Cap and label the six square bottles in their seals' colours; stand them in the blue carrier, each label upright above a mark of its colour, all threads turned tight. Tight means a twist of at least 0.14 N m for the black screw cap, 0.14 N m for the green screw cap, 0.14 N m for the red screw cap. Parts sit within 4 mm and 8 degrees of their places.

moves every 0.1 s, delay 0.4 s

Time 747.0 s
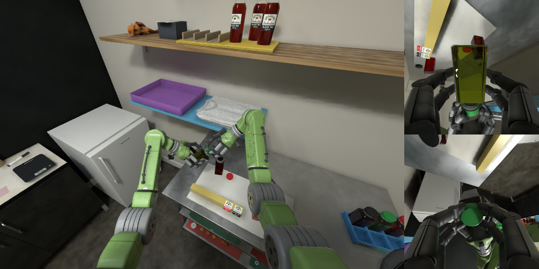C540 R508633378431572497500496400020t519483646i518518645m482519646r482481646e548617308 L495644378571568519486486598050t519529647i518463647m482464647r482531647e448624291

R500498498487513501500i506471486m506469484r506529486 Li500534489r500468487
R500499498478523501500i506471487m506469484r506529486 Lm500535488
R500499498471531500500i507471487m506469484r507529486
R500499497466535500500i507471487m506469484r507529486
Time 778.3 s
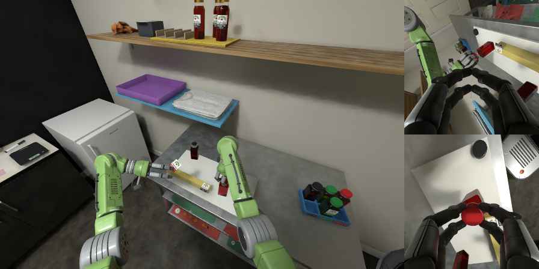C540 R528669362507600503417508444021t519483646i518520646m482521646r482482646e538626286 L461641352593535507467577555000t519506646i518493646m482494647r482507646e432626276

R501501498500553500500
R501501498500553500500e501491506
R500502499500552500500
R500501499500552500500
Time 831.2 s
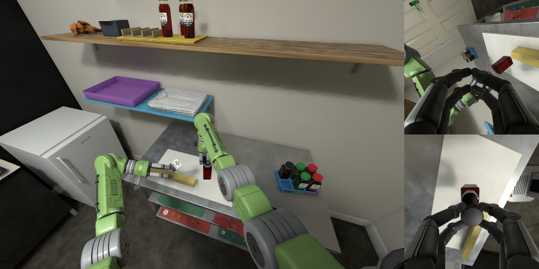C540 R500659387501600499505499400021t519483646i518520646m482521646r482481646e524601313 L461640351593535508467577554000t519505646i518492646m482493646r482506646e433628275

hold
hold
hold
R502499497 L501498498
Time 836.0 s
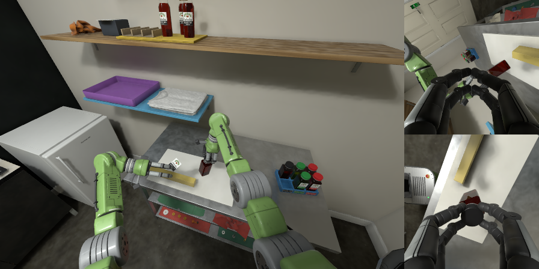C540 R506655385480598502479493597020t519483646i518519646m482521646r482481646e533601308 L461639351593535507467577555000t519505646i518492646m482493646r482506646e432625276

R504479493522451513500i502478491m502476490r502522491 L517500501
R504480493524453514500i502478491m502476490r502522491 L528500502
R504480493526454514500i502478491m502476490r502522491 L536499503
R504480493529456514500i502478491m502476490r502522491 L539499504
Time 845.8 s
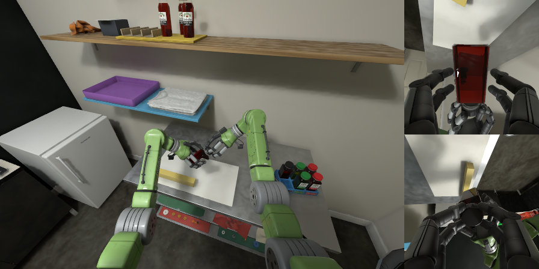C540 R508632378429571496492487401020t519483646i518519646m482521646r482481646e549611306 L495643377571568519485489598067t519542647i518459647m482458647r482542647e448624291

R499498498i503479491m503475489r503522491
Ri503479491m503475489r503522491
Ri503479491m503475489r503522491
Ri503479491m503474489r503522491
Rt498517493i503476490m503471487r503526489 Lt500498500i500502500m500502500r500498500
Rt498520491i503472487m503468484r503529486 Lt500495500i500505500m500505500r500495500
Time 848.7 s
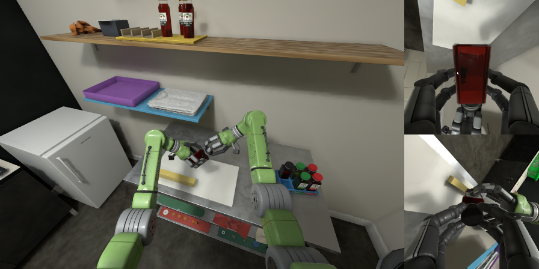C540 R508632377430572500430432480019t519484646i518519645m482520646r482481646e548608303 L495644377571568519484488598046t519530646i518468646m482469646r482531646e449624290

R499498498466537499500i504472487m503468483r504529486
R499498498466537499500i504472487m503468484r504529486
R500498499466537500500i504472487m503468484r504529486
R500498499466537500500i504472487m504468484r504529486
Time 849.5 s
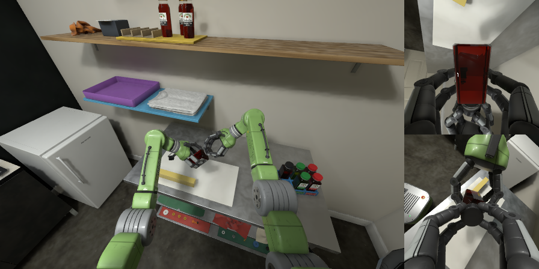C540 R507632377433574500471474592019t519484646i518519645m482521646r482481646e548601301 L495644377571567519485488598046t519530646i518468646m482469646r482531646e449624290

R500499499466536499500i504472487m504468484r504529487e499499505
R500499499467535499500i504472487m504467484r504529487e500499504
R500499499471531499500i504472487m504467484r504529487e499499503
R500498499475527499500i504472487m504467484r504529486e500499503
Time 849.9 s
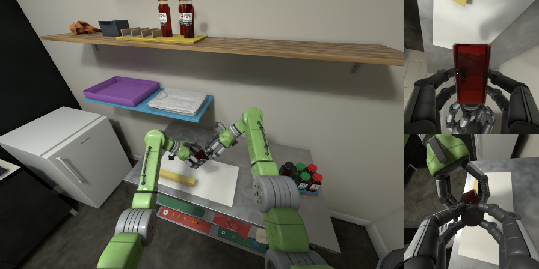C540 R507632377433575498528528592019t519484646i518519645m482521646r482481646e547596302 L495644377571567519485488598046t519530646i518468646m482469646r482531646e449624290

R500499499477524499500i504472487m504467483r504529486e500500503
R500499499479523499500i504472487m504467483r504529486e500500503
R500499499480522499500i504472487m504467483r504529486e500500502
R500498499482519499500i504472487m504467483r504529486
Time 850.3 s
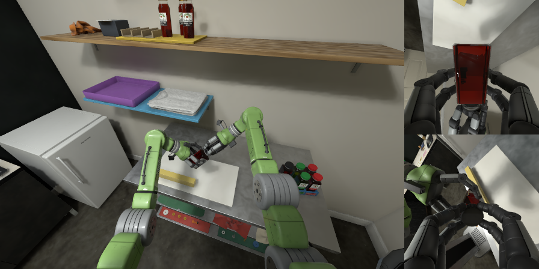C540 R507632377433574496560557556019t519484646i518519645m482521646r482481646e547596303 L495644377571567519485488598046t519530646i518468646m482469646r482531646e449624290

R500499498489512499500i504473487m504467483r504529486
R500498498495505500500i504473487m504467483r504529486 Li500533489
R500499498498502500500i504473487m504467484r504528486
Ri504473487m504467484r504528486
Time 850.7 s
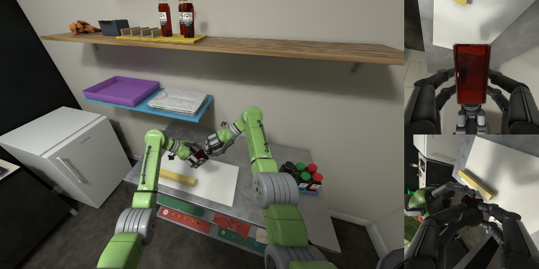C540 R507632378433574495572567516019t518483646i518519645m482521646r482481646e547595303 L495644377571568519485489598046t519530646i518468646m482469646r482531646e449624291

Rt499522490i504473487m504467484r504528486
Ri504473488m504467484r504528487
Ri504473488m504467484r504528487
Ri504473488m504467484r504528487 L499498499
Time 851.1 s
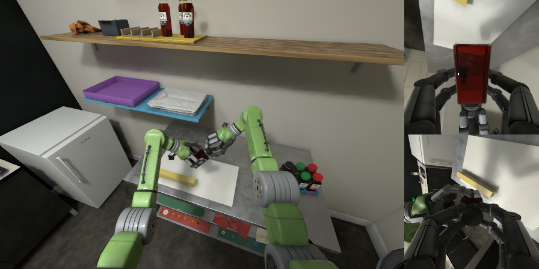C540 R507632378433574495574567506020t518483646i518519645m482521646r482482646e547594304 L495644377572568518485489598046t519530646i518469646m482469646r482531647e448624291

Ri504473488m504467484r504528487
Ri504473488m503467484r504528487
Ri504473488m503467484r504528487 L499499499
Ri504473488m503467484r504528487
Ri504473488m503467484r504528487 Lt500487497i500519496m500518496r500481495
Ri504473488m503467484r504528487 Lt500499500i500502500m500502500r500498500
Ri504473488m503467484r503528487 Lt500501500i500499500m500499500r500501500
Ri503473487m503467484r503528486 Lt500501500i500499500m500499500r500501500
Ri503473488m503468484r503529486 Lt500501500i500499500m500499500r500501500
Ri503473487m503468484r503529486 Lt500502500i500498500m500499500r500502500
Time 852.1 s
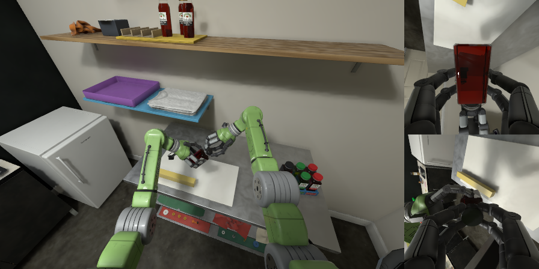C540 R507632378433574495573567507020t518483646i518519645m482521646r482482646e547594304 L495644377571568518485489598047t519531647i518468646m482469646r482532647e448624291

Ri503473487m503468484r503529486 Lt500507499i500493500m500494500r500507499
Ri503473487m503468484r503529486 Li500492500m500493500
Ri503473488m503468484r503529486 Lt500504500i500496501
Ri503473488m503468484r503529486 Li500499500m500498500
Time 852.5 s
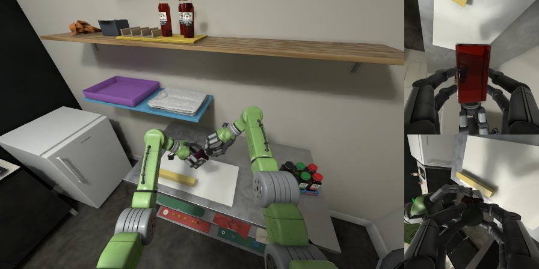C540 R507632378433574495574567505019t518484646i518519645m482521646r482481646e547594304 L495644377571568519485489598053t519534647i518465646m482466646r482534647e448624291

Ri503473487m503468484r503529485 L497496498i500501500
Ri504473487m503468484r503529485 L490490496
Ri504473488m503468484r503529486 L481483493498497498500
Ri504473488m503468484r503529486 L470479488493492495500
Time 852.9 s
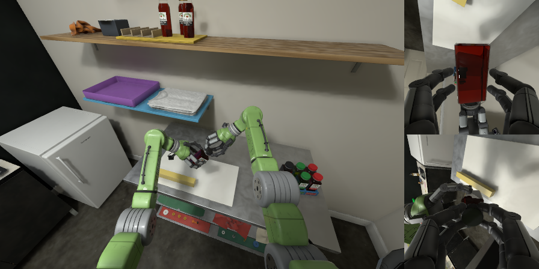C540 R507632378433574495574567505019t519484646i518519645m482521646r482481646e547594304 L495644377571568519484488598065t519540646i518459647m482460646r482540646e448624290

R503499498501500500500i504473487m503468484r503529485 L464483483485484489500
R512501497501501498500i504473487m503468484r503529485 L463495480474473481500
R524503497501502496500i504473487m503468484r503529485 L464506478466465475500
R537506496501503494500i504473487m503468484r503529485e512506498 L466510477461463471500
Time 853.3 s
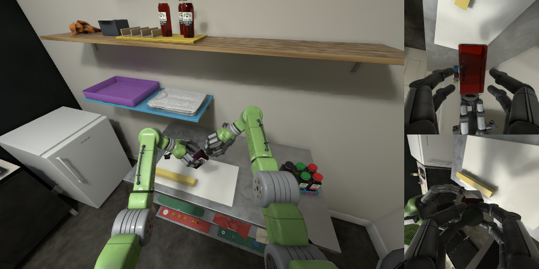C540 R507632378433574495574567505019t519484646i518519645m482521646r482481646e547594303 L489639375572567520481491598064t519540647i518460646m482460646r482540646e447624290

R546509495501504492500i504473487m503468484r504529485 L467510477460465469500
R551510495501504491500i504473488m503468484r504529486 L468511478459468468500
R551510496500504491500i504473487m503468484r504529485 L468512478458470466500e495511471
R550510496500504491500i504473487m503468484r504529485 L468511478458472465500
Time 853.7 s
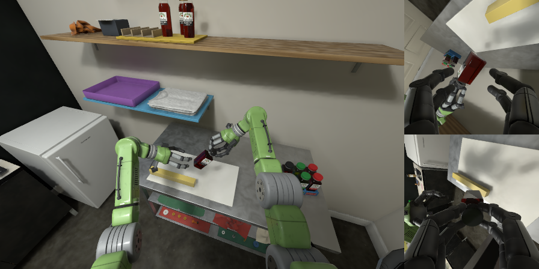C540 R514633377436577497577564505019t519484646i518519645m482521646r482481646e549594302 L474637368579554528448536577064t519540647i518460646m482460646r482540646e440627280

R550510496500503490500i504473487m503468484r504529485 L469510479461476466500
R550510496500503490500i504473487m503468484r504529485 L475508482468482471500
R551509496500503490500i504473487m503468484r504529485 L483506488478488479500
R551510496500504490500i504473487m503468484r504529485e514506501 L492503494489494489500e500500497
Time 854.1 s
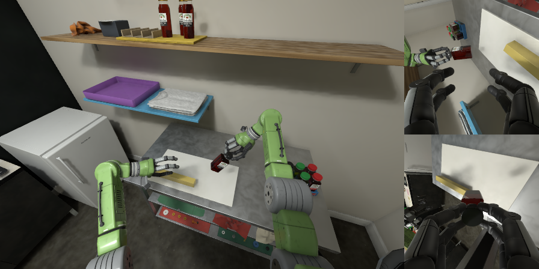C540 R534639377446584501584554500019t519484646i518519645m482521646r482481646e555597300 L460642359584536540457589512064t519540647i518460646m482460646r482540646e437632265

R551510496500503490500i504473487m503468484r504529485e514506502 Le499499500
R550510496499503490500i504473487m503468484r504529485e514506503 Le499498501
R550509496499503490500i504473487m503468484r504529485
R549510496499503490500i504473487m503468484r504529485
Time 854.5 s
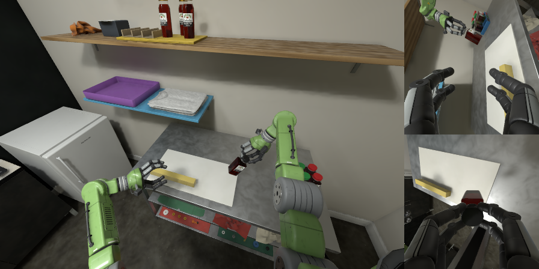C540 R559644375460592503592540495019t519484646i518519645m482521646r482481646e563598299 L451645354584522549495594466064t519540647i518460646m482460646r482540646e438633256

R550509496499503490500i504473488m503468484r504529486
R550509496499503490500i504473488m503468484r504529486
R549509496499503489500i504473488m503468484r504529485
R549510496498503489500i504473488m503468484r504529485
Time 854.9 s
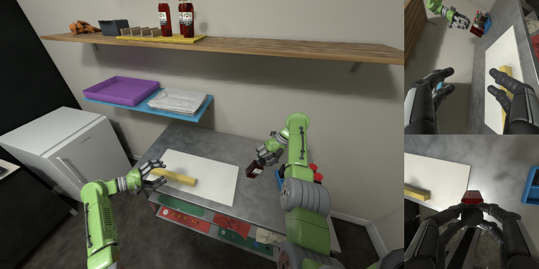C540 R577648374472596503595529491019t519484646i518519645m482521646r482481646e567599300 L451644354584522549495594466064t519540647i518460646m482460646r482540646e437632256

R549509496498503490500i504473488m504468484r504529485
R548509497498502490500i504473487m504468484r504529485
R542508497498502491500i504473487m504468484r504529485
R532505498499502493500i504473488m504468484r504529485
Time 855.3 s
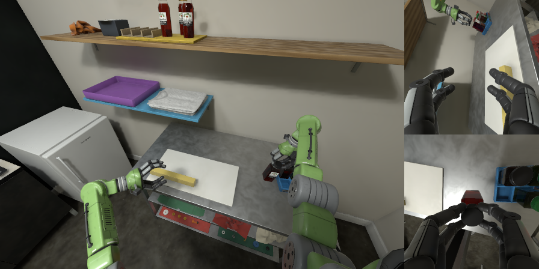C540 R599653373485599501598515487019t519484646i518519645m482521646r482481646e574600302 L451644354584522549495594466064t519540647i518460646m482460646r482540646e437632256

R520502498500501495500i504473488m504468484r504529485
Ri504473488m504468484r504529486
R500498499i504473488m504468484r504529486
Ri504473488m504468484r504529486
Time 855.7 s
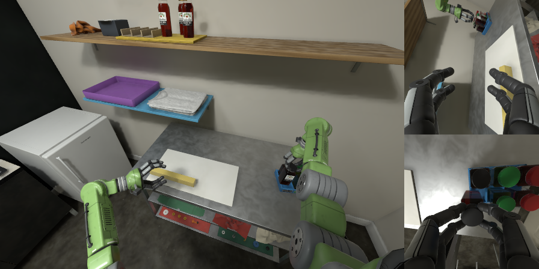C540 R619658371498600497598502483019t519484646i518519645m482521646r482481646e582597306 L451644354584522549495594466064t519540647i518460646m482460646r482540646e437632256

R499498499500500499500i504473488m504468484r504529485
Ri504473488m504468484r504529485
Ri504473488m504468484r504529485
Ri504473488m504468484r504529485
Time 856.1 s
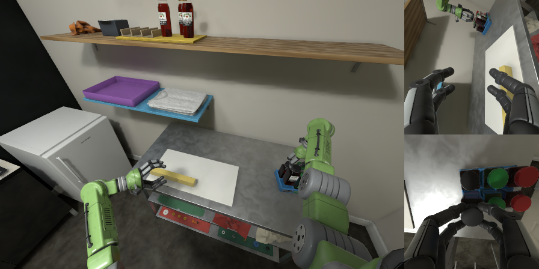C540 R622658372500600498598500483019t519484646i518519645m482521646r482481646e583598306 L451644354584522549495594466064t519540647i518460646m482460646r482540646e437632256

R498497498i504473488m504468484r504529485
R497497499i504473488m504468484r504529485
Ri504473488m504468484r504529485 L498500498
Ri504473488m504468484r504529486
Ri504473488m504468484r504529486
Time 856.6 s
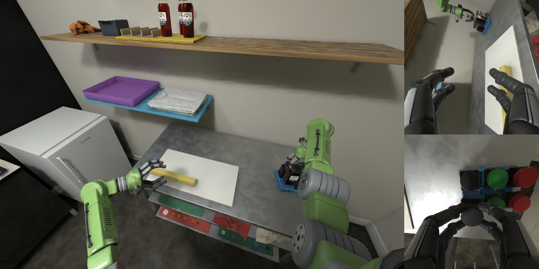C540 R622658372501600498598499483019t519484646i518519645m482521646r482481646e583598306 L451644354584522549495594466064t519540647i518460646m482460646r482540646e437632256

Ri504473488m504468484r504529485
R499498498i504473488m504468484r504530485e500495500 Le499493502
R499501497501498500500i504473488m504468484r504529485
R499504495501495500500i504473488m504468484r504529485
R499509495501494501500i504473488m504468484r504529485
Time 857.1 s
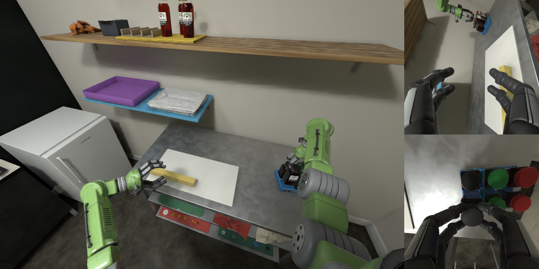C540 R622658372501600498598499483019t519484646i518519645m482521646r482481646e583598306 L451644353584522549495594466064t519540647i518460646m482460646r482540646e437632256

R500509497i504473488m504468484r504529485
R499511498500499500500i504473488m504468484r504529485
R499511499i504473488m504468484r504529485
R499511499i504473488m504468484r504529485
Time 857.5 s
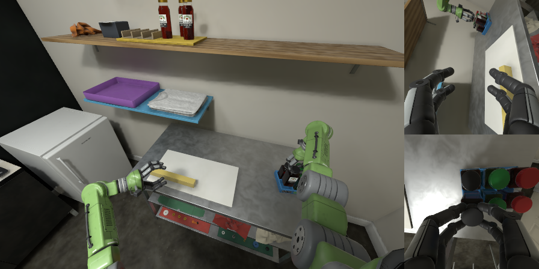C540 R622662371501600498599499486019t519484646i518519645m482521646r482481646e582600305 L451646353585522549495594466064t519540647i518460646m482460646r482540646e437632256

R499511498i504473488m504468484r504529485
R499509498i504473488m504468484r504529485
R499508498i504473488m504468484r504529485
R499504499i504473488m504468484r504529485
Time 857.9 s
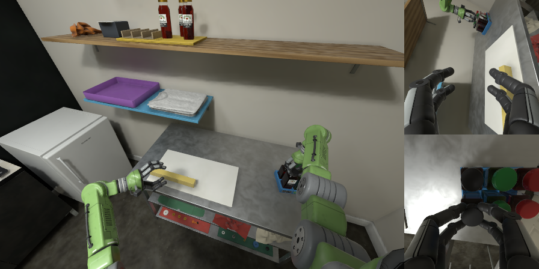C540 R622667371500600498599500489019t519484646i518519645m482521646r482481646e582602305 L451646353584522549495594466064t519540647i518460646m482460646r482540646e437632256

Ri504473488m504468484r504529485
Ri504473488m504468484r504529486
Ri504473488m504468484r504529486
Rt499517492i503478491m503473488r503524489
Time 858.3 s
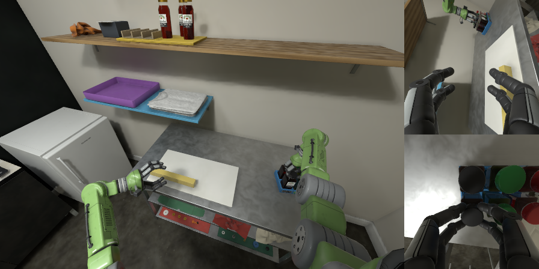C540 R622672371500600498599500489019t519484646i518519645m482521646r482481646e583603305 L451646353584522549495594466064t519540647i518460646m482460646r482540646e437632256

Rt499507498i501491498m501489497r501510497
Rt500499500i500501500m500500501r500500501
Rt500499500m500501500r500499500
Rt500499499i500501499m500501499r500499499
Rt500498499i500501499m500501499r500498499
R499500499t500494500i500504500m500504500r500496500
Rt499493501i500505501m500504500r500494501
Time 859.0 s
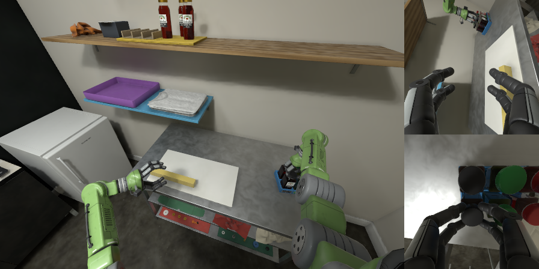C540 R622672371500600499599500489022t519483646i518520646m482522647r482480646e583603305 L451646354584522549495594466064t519540647i518460646m482460646r482540646e437632256

Ri500505501m500504500r500496501
Ri500501500m500502500
R499498498t500499500m500499500
R499492498i500499500m500498500
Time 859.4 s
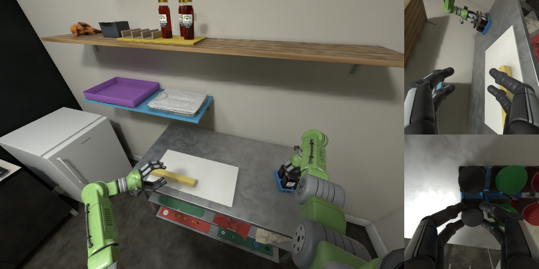C540 R622672371500600498599500489028t519479645i518523646m482525646r482478646e583604305 L451646354584522549495594466064t519540647i518460646m482460646r482540646e437632256

R499484498
R495476493
R490472484
R484471473
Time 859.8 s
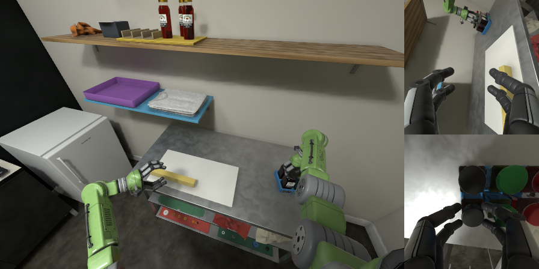C540 R622671371500600498599500489036t518474646i518526646m482527646r482474647e582604305 L451646354584522549495594466064t519540647i518460646m482460646r482540646e437632256

R479471464
R477474462
R479476465e485504476
R484482473
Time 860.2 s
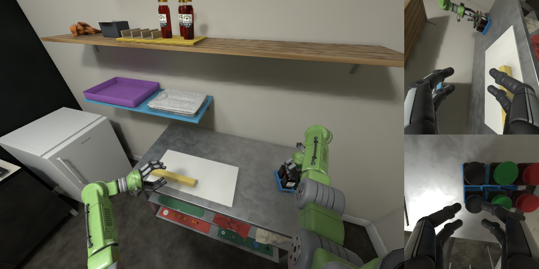C540 R619662367501600499599499489036t518474646i518526646m482526646r482474647e580604301 L451646353584522549495594466064t519540647i518460646m482460646r482540646e437632256

R490488482
R495494490
hold
hold
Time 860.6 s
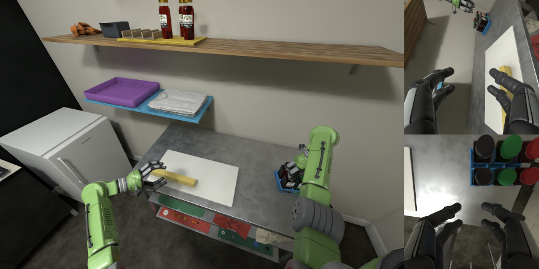C540 R611652353501600500599499489036t518474646i518526646m482526646r482474647e573608289 L451646354585522549495594466064t519540647i518460646m482460646r482540646e437632257

hold
hold
hold
hold
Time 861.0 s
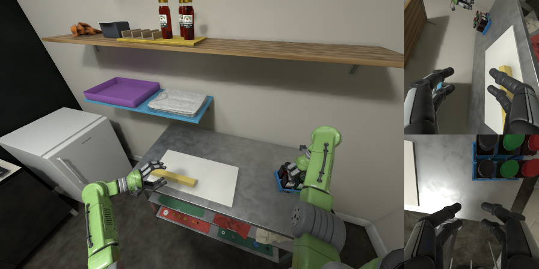C540 R609650349501600499599499489036t518474646i518526646m482526646r482474647e571608286 L451646354585522549495594466064t519540647i518460646m482460646r482540646e437632257

hold
hold
hold
hold
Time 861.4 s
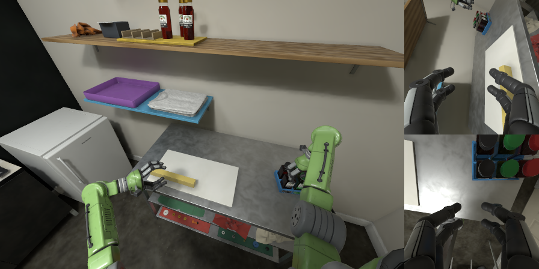C540 R609650349500600499599500489036t518474646i518526646m482526646r482474647e571607286 L451646354584522549495594466064t519540647i518460646m482460646r482540646e437632257

hold
hold
hold
hold
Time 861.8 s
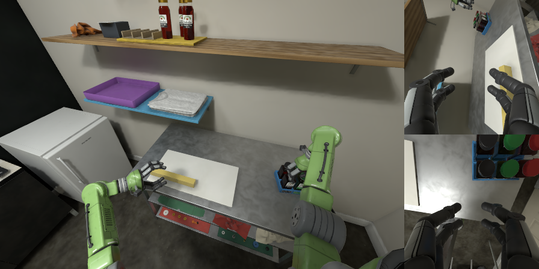C540 R609650349500600498599500489036t518474646i518526646m482526646r482474647e571607286 L451646354584522549495594466064t519540647i518460646m482460646r482540646e437632257

hold
R499499499
done
